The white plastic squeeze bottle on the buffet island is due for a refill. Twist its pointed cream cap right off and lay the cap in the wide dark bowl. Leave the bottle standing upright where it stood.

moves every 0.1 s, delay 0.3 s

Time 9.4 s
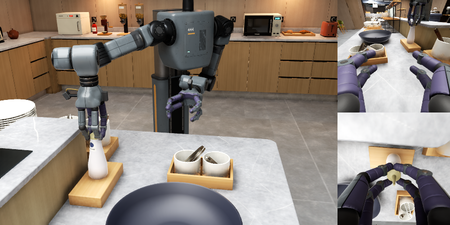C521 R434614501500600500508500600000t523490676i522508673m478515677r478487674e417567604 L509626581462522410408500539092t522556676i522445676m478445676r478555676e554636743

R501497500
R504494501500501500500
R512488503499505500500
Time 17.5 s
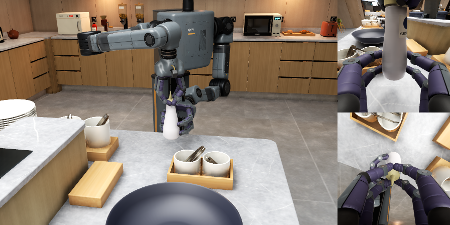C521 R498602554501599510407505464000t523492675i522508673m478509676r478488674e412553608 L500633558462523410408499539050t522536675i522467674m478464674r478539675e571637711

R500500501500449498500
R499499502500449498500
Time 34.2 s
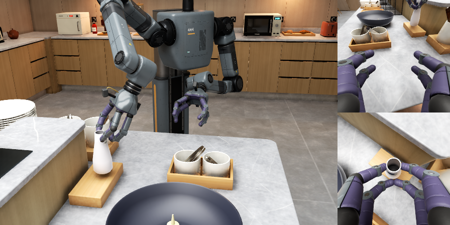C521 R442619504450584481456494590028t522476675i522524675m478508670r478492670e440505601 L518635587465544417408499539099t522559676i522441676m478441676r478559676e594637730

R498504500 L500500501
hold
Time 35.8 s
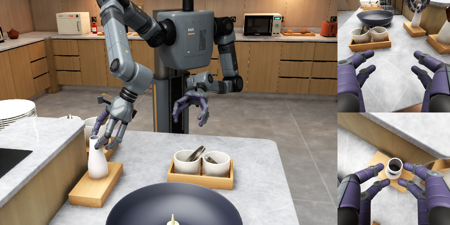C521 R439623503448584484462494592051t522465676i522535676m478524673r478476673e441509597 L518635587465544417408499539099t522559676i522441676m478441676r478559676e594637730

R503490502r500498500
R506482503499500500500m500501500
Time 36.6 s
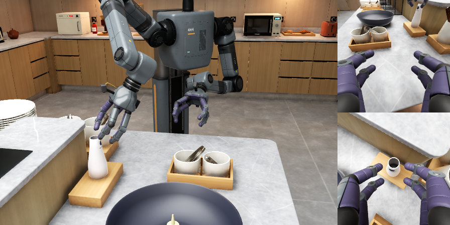C521 R443613506449583480461498592053t522464676i522536676m478536676r478464676e440502602 L518635587465544417408499539099t522559676i522441676m478441676r478559676e594637730

R520484527488496499500e477495526
R514489518492497499500e481501517
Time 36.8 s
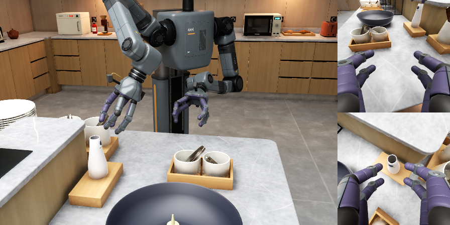C521 R448607511450582471459507591053t522464676i522536676m478536676r478464676e439495609 L518635587465544417408499539099t522559676i522441676m478441676r478559676e594637730

R509493510495499500500e488502509
R505498505497500500500
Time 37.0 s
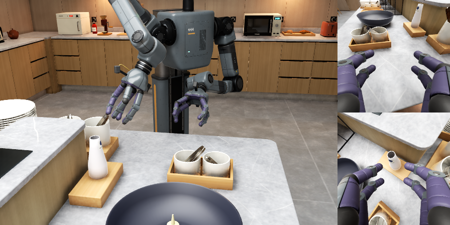C521 R453601518452578459456518588053t522464676i522536676m478536676r478464676e435491617 L518635587465544417408499539099t522559676i522441676m478441676r478559676e594637730

hold
hold
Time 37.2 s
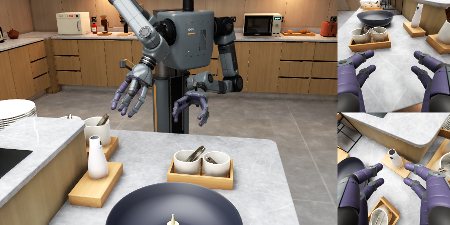C521 R456599522454575453454525585053t522464676i522536676m478536676r478464676e431491622 L518635587465544417408499539099t522559676i522441676m478441676r478559676e594637730

hold
hold
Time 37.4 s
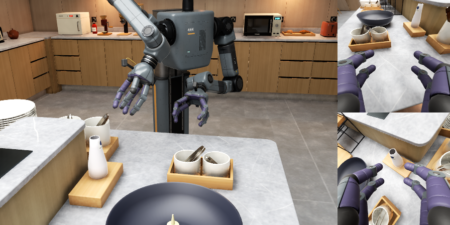C521 R457598523454574451453527584053t522464676i522536676m478536676r478464676e429491623 L518635587465544417408499539099t522559676i522441676m478441676r478559676e594637730

hold
hold
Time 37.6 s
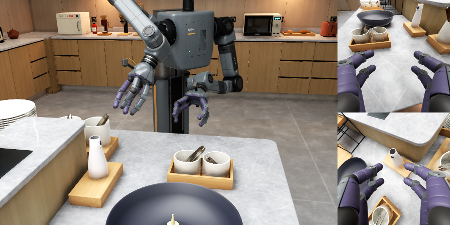C521 R458598523454574450453527584053t522464676i522536676m478536676r478464676e429491623 L518635587465544417408499539099t522559676i522441676m478441676r478559676e594637730

hold
hold
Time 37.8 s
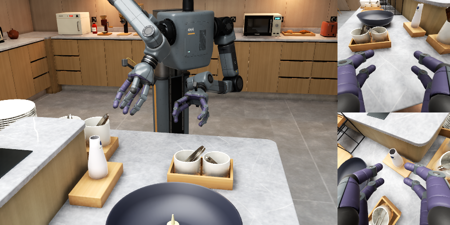C521 R457598523454574451454527584053t522464676i522536676m478536676r478464676e429491623 L518635587465544417408499539099t522559676i522441676m478441676r478559676e594637730

hold
hold
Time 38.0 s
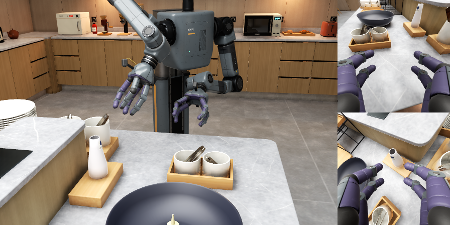C521 R457598523454574451454527584053t522464676i522536676m478536676r478464676e429491623 L518635587465544417408499539099t522559676i522441676m478441676r478559676e594637730

hold
hold
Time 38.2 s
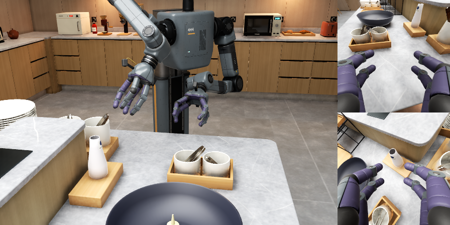C521 R458598523454574451454527584053t522464676i522536676m478536676r478464676e429491623 L518635587465544417408499539099t522559676i522441676m478441676r478559676e594637730

hold
hold
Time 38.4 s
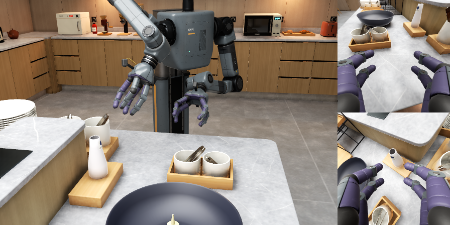C521 R457598523454574451454527584053t522464676i522536676m478536676r478464676e429491623 L518635587465544417408499539099t522559676i522441676m478441676r478559676e594637730

done
